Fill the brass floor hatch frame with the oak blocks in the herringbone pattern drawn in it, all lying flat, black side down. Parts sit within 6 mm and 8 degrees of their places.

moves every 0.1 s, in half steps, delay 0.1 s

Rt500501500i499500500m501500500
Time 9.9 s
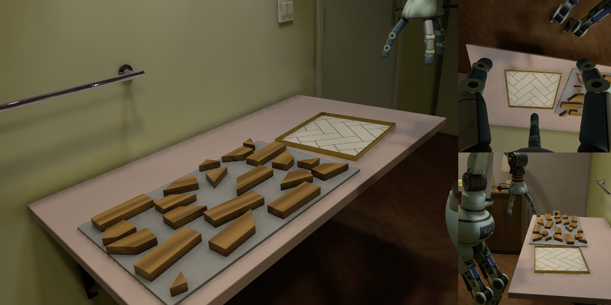C524 R620548507500600500408500460142t500418647i571541647m429541647e618438434

R493506496t500512500i490494500m510494500
R479514490500502500500
R460526482500506500500t500510499i491495499m509495499
R439540473500510500500t500507499i491495499m509495499
R417554459500512500500t500506500i490495500m510495500
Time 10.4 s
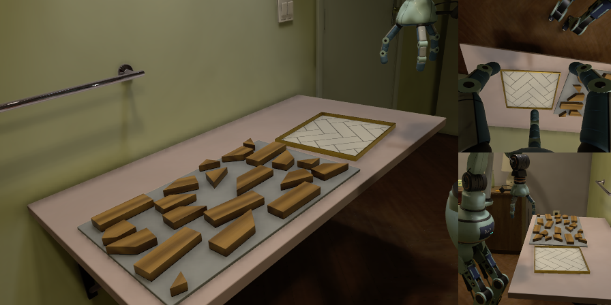C524 R616551505500600501407500462123t500430647i560535647m440535647e617438434

R398564451500514500500t500505500i490494500m510494500
R387572444500516500500t500506500i489494500m511494500
R386578440500516503500t500507500i490494500m510494500
R387582439500516503500t500508500i491495500m509495500
R388584437499516502500t500509500i496497500m504497500
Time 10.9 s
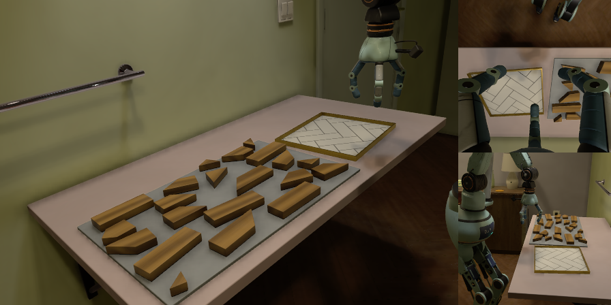C524 R586571489500600501403500476090t500442646i543525647m457525647e608441438

R397580439499514502500t500509500i497498500m503498500
R407576446500514503500t500509500
R424568454500512503500t500501500i493496499m507496499
R443558465500508503500t500509499i483490497m517490497
R461544478500506503500t500505499i495497499m505497499
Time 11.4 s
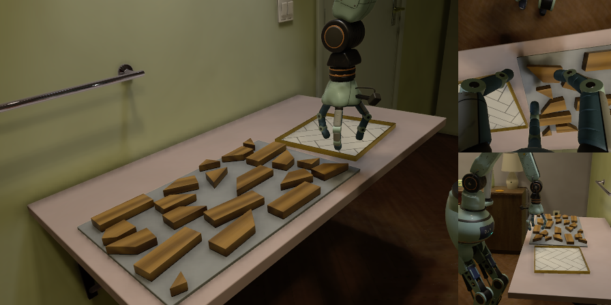C524 R563590476500600500401500488074t500453647i538522646m462522646e590450446

R478530486t500501500i506503501m494503501
R490516494
R497506497
hold
Ri501501500m499501500
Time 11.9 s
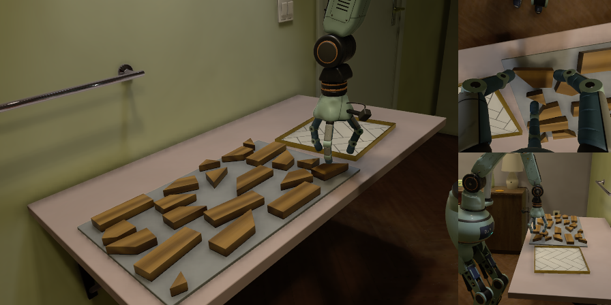C524 R557597472499600500400499491072t500455646i538522647m462522647e584455448

hold
R500512500
R501530498
R501542498
R501544498
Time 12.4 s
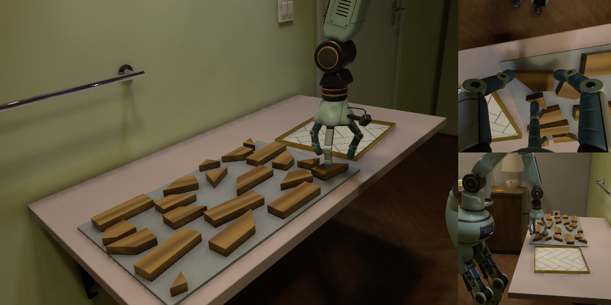C524 R557600472499600500400499491073t500455646i539522647m461522647e582457450

R501534498
R500520500
R500510500
hold
hold
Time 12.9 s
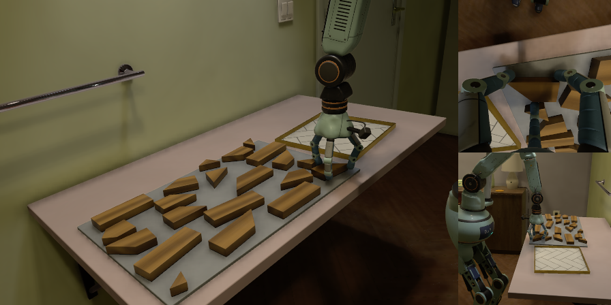C524 R557608472499600500400499491073t500455646i539522647m461522647e579463454

Rt500501500i499499500m501499500
R497500500t500512500i490494500m510494500
R496500499
Rt500507500i494497500m506497500
R499500502500502500500t500500499i496499498m505498498
Rt500504498i492497497m510495497
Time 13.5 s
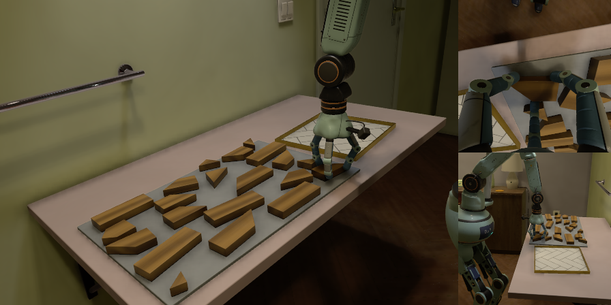C524 R557607472499600500400499491060t500463647i533518647m466520647e579463454

Rm509495497
Rt500506499i491497499m511494498
R501490498
R500480500m510495498
R503468505500502500500
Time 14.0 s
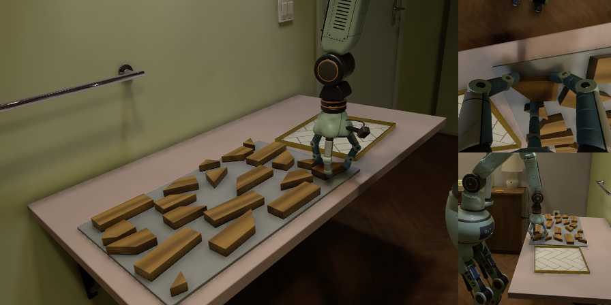C524 R557606472499600500400499492058t500464646i532517647m466519647e579462454

R508462512
R519464524500504500500i491498498
R529474537500508500500
R540486558498512499500
R550496571500514500500
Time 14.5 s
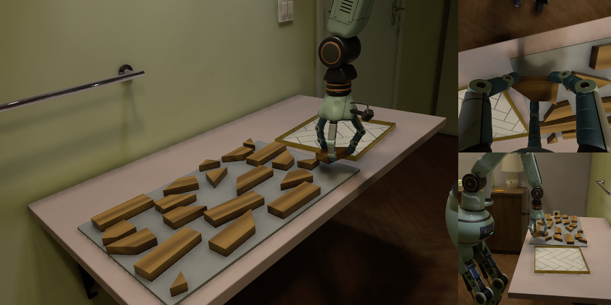C524 R561598477499600500400499495058t500464646i532518647m466519647e585456451

R560500584500518500500
R566500592500520500500
R569500595501518498500
R569500595501518498500
R568500594501520498500i491499498m510494497
